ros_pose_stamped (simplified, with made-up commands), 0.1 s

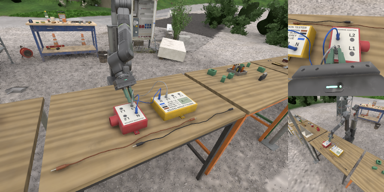R 574 -141 91, 66 12 -74, 19 -98 0, 12. Base. Camera 1109 -349 506, -73 39 -56, 43 90 6
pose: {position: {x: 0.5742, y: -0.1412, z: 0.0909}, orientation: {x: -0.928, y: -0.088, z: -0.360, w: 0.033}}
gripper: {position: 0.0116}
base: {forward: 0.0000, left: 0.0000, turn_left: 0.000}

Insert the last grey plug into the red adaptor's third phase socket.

pose: {position: {x: 0.5745, y: -0.1413, z: 0.0810}, orientation: {x: -0.928, y: -0.088, z: -0.360, w: 0.033}}
gripper: {position: 0.0003}
base: {forward: 0.0000, left: -0.0001, turn_left: 0.000}
